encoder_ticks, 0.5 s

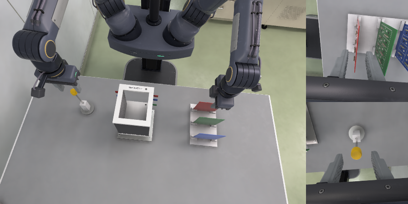R joints -26 31 -35 72 -3 80 -4, 526 -251 1072, 0 0 -100, 0 -100 0, 50. L joints -11 27 -19 84 -13 73 89, 487 282 1010, -8 0 -100, 100 1 -8, 30. Torso joints 505. Base. Camera 795 42 1665, -39 0 -92, -10 99 4
1756,2405,1653,2870,2017,2954,1998,50,1922,2357,1837,3005,1905,2877,3066,30,505,0,0,2048

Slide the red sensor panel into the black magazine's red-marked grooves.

1756,2404,1653,2872,2016,2953,1998,50,1925,2361,1836,3015,1906,2863,3066,19,505,0,0,2048
